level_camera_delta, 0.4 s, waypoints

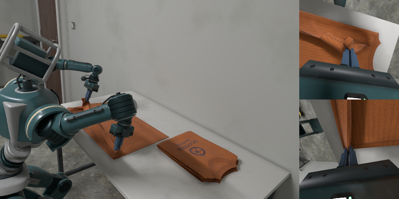R -111 640 944, -20 96 -17, 74 27 62, 4. L -372 579 1386, -29 93 -23, -65 -1 76, 3. Base. Camera 1491, 3 37 93, 100 -8 0

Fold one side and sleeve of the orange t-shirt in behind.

R484500486500500500502 L485500487500500500497 B520500500
